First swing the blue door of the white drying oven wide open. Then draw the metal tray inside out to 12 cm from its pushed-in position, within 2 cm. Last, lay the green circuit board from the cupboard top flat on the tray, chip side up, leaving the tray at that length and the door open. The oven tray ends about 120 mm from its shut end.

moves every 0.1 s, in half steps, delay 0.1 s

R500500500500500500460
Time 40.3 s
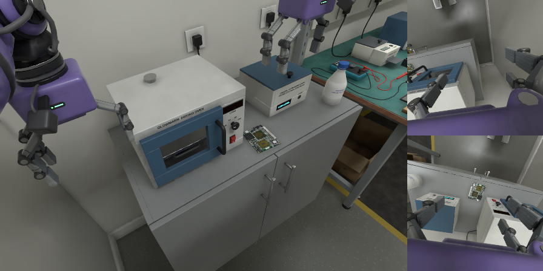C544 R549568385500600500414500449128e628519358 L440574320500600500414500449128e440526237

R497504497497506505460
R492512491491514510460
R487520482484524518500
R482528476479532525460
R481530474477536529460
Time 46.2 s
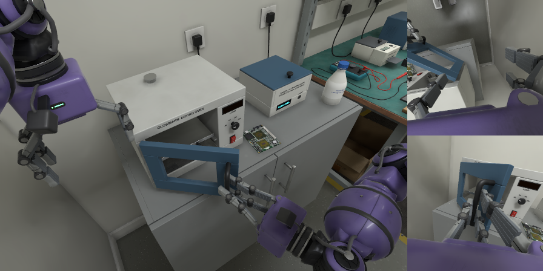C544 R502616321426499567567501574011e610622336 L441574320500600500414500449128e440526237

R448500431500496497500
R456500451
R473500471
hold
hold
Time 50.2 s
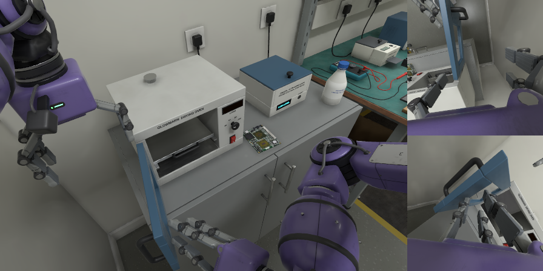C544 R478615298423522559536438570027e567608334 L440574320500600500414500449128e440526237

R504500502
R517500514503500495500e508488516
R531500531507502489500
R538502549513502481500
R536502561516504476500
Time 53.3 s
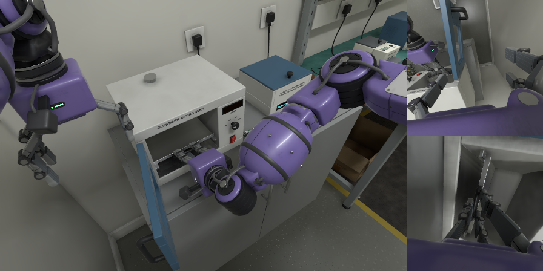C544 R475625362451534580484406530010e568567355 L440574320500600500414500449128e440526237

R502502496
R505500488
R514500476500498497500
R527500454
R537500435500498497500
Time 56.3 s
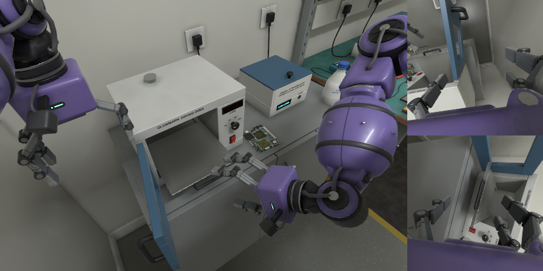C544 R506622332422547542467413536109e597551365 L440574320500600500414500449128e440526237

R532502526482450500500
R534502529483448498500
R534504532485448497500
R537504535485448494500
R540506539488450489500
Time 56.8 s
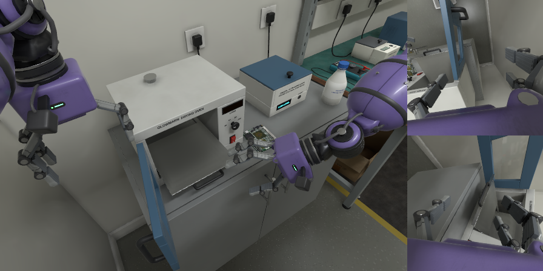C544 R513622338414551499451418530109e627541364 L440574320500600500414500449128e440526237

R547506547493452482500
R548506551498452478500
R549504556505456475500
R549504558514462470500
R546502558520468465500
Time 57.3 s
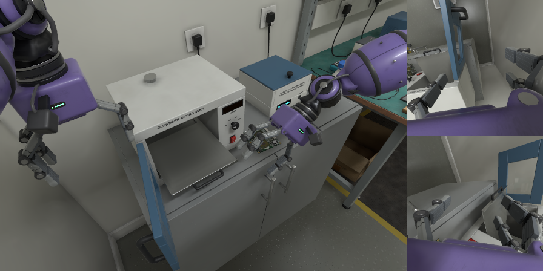C544 R526623351434566464428431505110e639540360 L440574320500600500414500449128e440526237

R541502559526474463500e456444503
R539500559532482463500e453440500
R537500557537486464500e455438496
R536500556539486462500
R535500557539486462500
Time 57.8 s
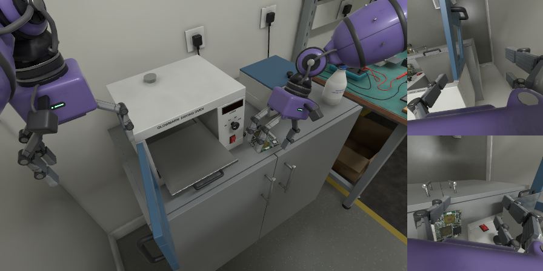C544 R538624368470593478411465471109e627524360 L440574320500600500414500449128e440526237

R533508561537488464500
R525520565537488466500e444484502
R509538560528490474500e442510509
R494554549517494483500
R487554537509498492500
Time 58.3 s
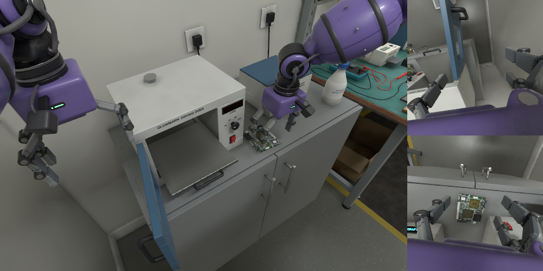C544 R543631383497600503409498458109e612522362 L440574320500600500414500449128e440526237

R485544523
R491524510
hold
hold
hold
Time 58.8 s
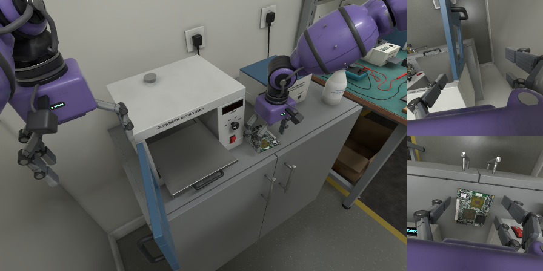C544 R541637386498600504409500458110e608526363 L440574320500600500414500449128e440526237

R500508500
R500516500
R501524502
R501526502
R500524500502498499500
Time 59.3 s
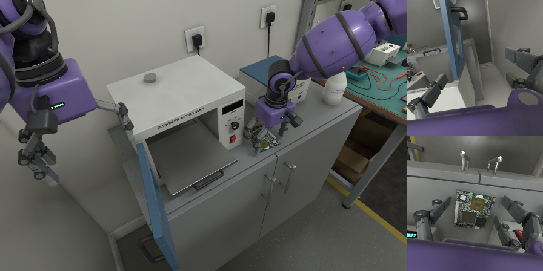C544 R541641386498600504409500458109e607528363 L440574320500600500414500449128e440526237

R499520498
R499512498500500500500
hold
hold
R500498500500500500472
hold
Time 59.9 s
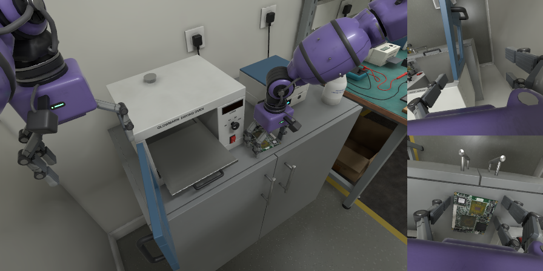C544 R541645386498600505410500457110e605531364 L440574320500600500414500449128e440526237

hold
hold
hold
hold
hold
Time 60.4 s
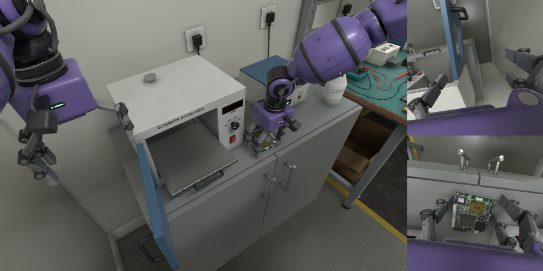C544 R540644386498600505410500457095e606530364 L440574320500600500414500449128e440526237

hold
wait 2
R506486498
R511466488
R522454461500498500500e546472493
R538454430500496500500
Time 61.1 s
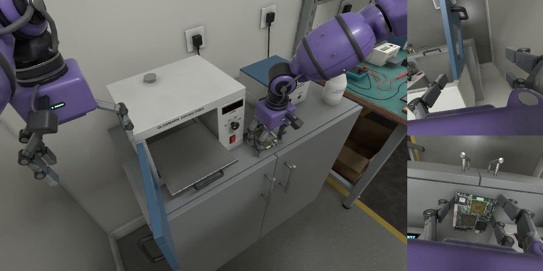C544 R542640385498600505410500457095e608528363 L440574320500600500414500449128e440526237

R532450416500496500500
R511448413500496500500
R476446424499494498500
R443444438499494498500e458466490
R424444446499494498500e434466490
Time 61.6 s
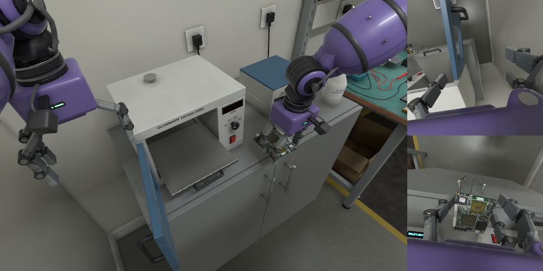C544 R546627364497600506411500453095e618518360 L441574320500600500414500449128e440526237

R417450447e429472489
R412460448498496501500e423480489
R411474446498496501500e417490488
R408486446e412496485
R408496446e408500480
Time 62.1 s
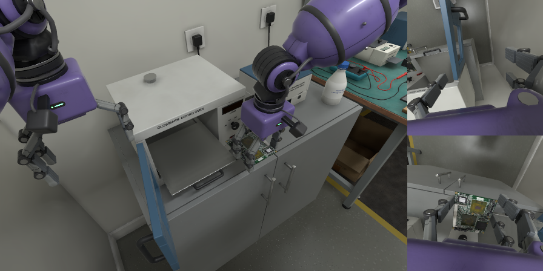C544 R523615350498600505413501450095e597512357 L440574320500600500414500449128e440526237

R407498450501498502500e408506477
R407500457e413514476
R411504483e422524479
R414508512e436530483
R425510541e450536490
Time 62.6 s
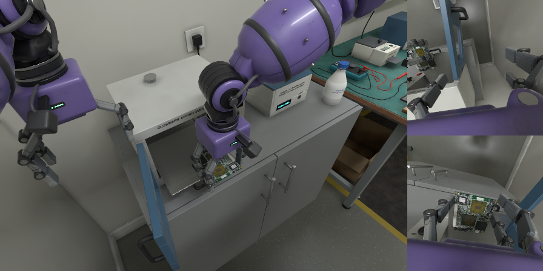C544 R495615339498600505414501449095e569517350 L440574320500600500414500449128e440526237

R441512557e462538495
R466518547e476532499
R483522527
R495514512
R499504506
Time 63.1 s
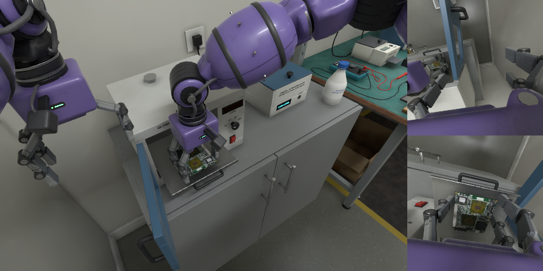C544 R484619349498600505414500449095e563524349 L440574320500600500414500449128e440526237

hold
hold
hold
R500504500
R500508500
R500514500
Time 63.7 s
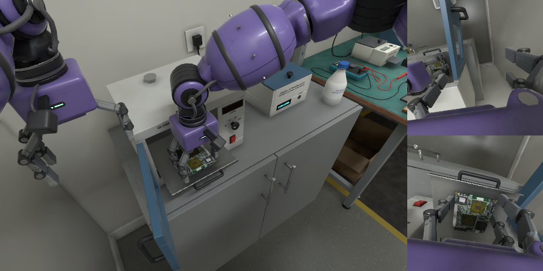C544 R484620349497600505414500449095e563524349 L440574320500600500414500449128e440526237

R500516500
R502514499
R502510499
R500506500
hold
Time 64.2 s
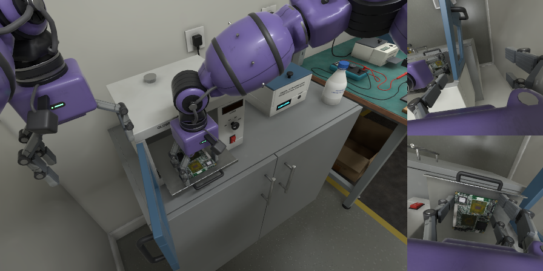C544 R484623349497600505414500449095e562526350 L440574320500600500414500449128e440526237

hold
R500500500500500500500
hold
hold
hold
R500500500500500500515
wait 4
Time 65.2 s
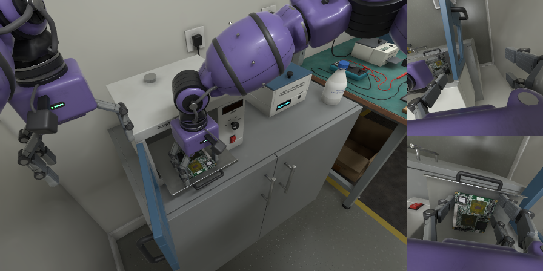C544 R484623349497600504414500449097e562526350 L440574320500600500414500449128e440526237

hold
hold
R500488500
R502470499
R518458487508500504500
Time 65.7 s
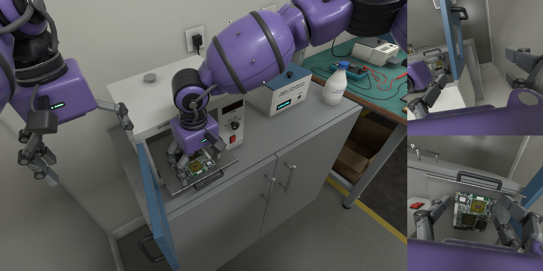C544 R484621349497600505414500449110e563526350 L440574320500600500414500449128e440526237

R541456471518500509500
R558462460524500514500
R564472455526500515500
R567480452526498515500e531426474
R567482452526498515500e525442477
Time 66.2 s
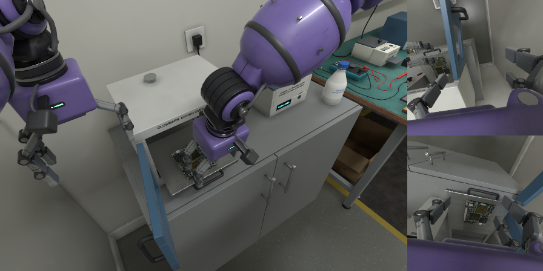C544 R499611339484595526414500449110e574504346 L440574320500600500414500449128e440526237

R559482459521500513500e523474494
R546486467519502510500e513490500
R526492484e503494497
R508498494503500500500
hold
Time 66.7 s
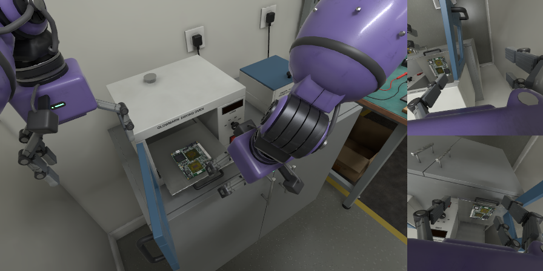C544 R509607331476589539414500449110e578500345 L441574320500600500414500449128e440526237

hold
hold
hold
hold
hold
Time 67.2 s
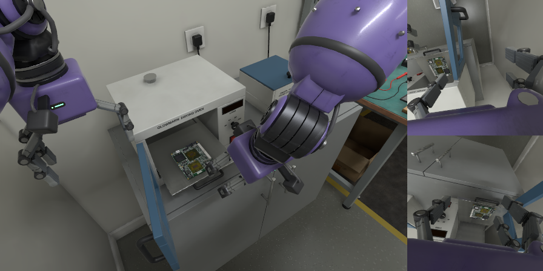C544 R509608331477589539414500449110e577500345 L440574320500600500414500449128e440526237

hold
hold
hold
hold
hold
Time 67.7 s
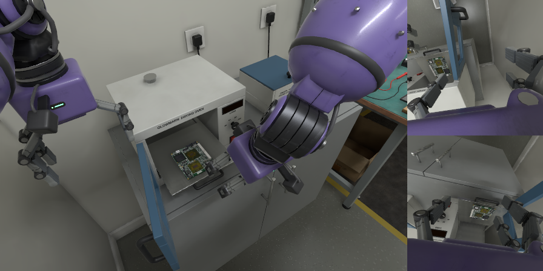C544 R509608331477589539414500449110e577500345 L440574320500600500414500449128e440526237

done
